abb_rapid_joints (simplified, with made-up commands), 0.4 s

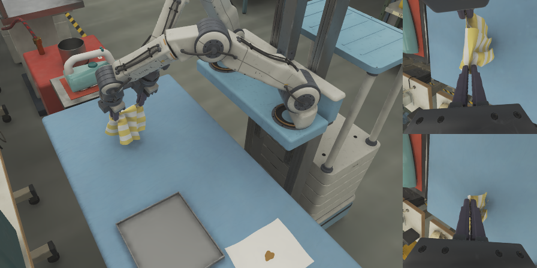R joints -16 21 121 -36 45 29, 650 -185 997, 10 -41 -91, -21 88 -42, 2. L joints -26 50 68 30 58 22, 756 -163 997, -7 -44 -89, -21 88 -42, 6. Torso joints 731. Camera 970 710 1745, -39 -60 -70, -84 54 0
T_ROB_R: MoveAbsJ [-15.9,21.1,120.7,-35.9,45.4,29.5], v10, fine, tool0;
T_ROB_R: g_MoveTo 2.1;
T_ROB_L: MoveAbsJ [-26.0,49.5,67.9,30.3,57.9,21.8], v10, fine, tool0;
T_ROB_L: g_MoveTo 6.2;
Set_torso [730.8];

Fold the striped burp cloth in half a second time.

T_ROB_R: MoveAbsJ [-10.0,22.5,121.2,-45.3,44.2,31.7], v150, fine, tool0;
T_ROB_R: g_MoveTo 0.0;
T_ROB_L: MoveAbsJ [-28.7,54.9,59.2,34.9,57.1,22.6], v150, fine, tool0;
T_ROB_L: g_MoveTo 7.3;
